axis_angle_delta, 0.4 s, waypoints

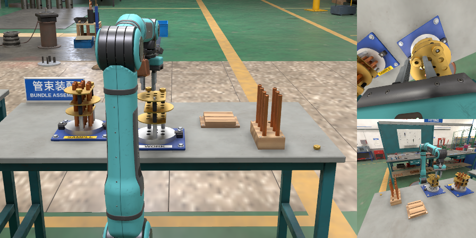R 559 -219 204, -1 1 -100, -60 -80 0, 33. Base. Camera -1176 277 680, 89 -32 -32, -34 -94 0

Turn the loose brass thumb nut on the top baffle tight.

position: 0.1 0.0 0.0; rotation: 0.08 0.21 0.98 0.9; gripper: 0.0
base: 0.0 0.0 0.0
